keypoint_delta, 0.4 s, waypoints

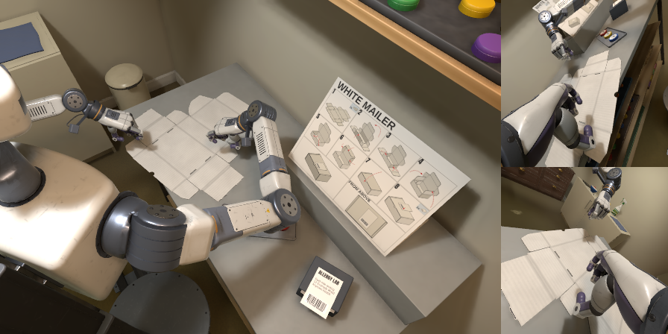R -94 899 711, -13 99 3, -96 -14 25, 30, tips 16 16 107, 16 78 108, 6 43 75, -10 41 66, -22 40 59. L -427 899 733, 14 99 -1, -99 14 4, 30, tips 16 -16 107, 16 -78 108, 6 -44 74, -10 -40 66, -22 -39 59. Base. Camera 997, 0 82 57, 100 0 0

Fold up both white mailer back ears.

R500500500496500502505501499t500500500i500500500m500499499r500500500l500500500 L500500500496501500505499500t500500500i500500500m500500500r500500500l501500499 B571597392
